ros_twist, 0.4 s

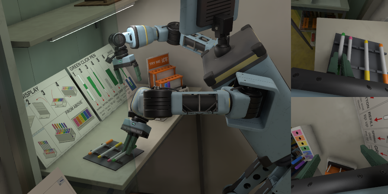R 565 -288 144, -21 11 -97, 86 -46 -24, 110. L 526 225 33, 40 58 -71, 82 -57 0, 10. Base. Camera 243 1628 824, 12 -92 -37, -99 -9 -10

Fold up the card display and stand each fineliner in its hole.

right_twist: {linear: {x: 0.000, y: 0.000, z: 0.000}, angular: {x: 0.00, y: 0.00, z: 0.00}}
right_gripper: {position: 0.110}
left_twist: {linear: {x: -0.044, y: -0.142, z: 0.089}, angular: {x: -0.55, y: 0.29, z: 0.03}}
left_gripper: {position: 0.007}
cmd_vel: {linear: {x: 0.000, y: 0.000}, angular: {z: 0.000}}
